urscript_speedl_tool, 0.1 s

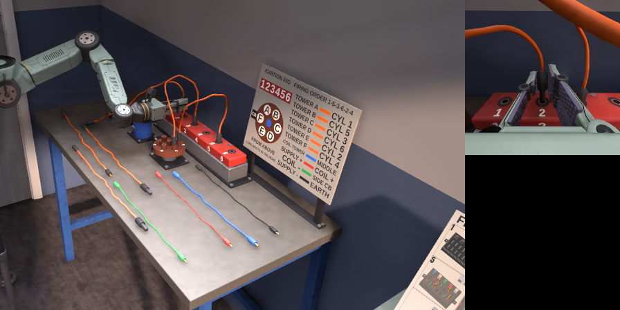R -145 755 1698, 80 0 59, 59 0 -80, 18. Base. Camera 909, 3 50 87, 100 -7 0

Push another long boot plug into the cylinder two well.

speedl(in_tool([-0.023, -0.001, -0.003, 0.00, 0.00, 0.00]), a=5)
rq_move(254)
set_base([0.000, 0.000, 0.00])
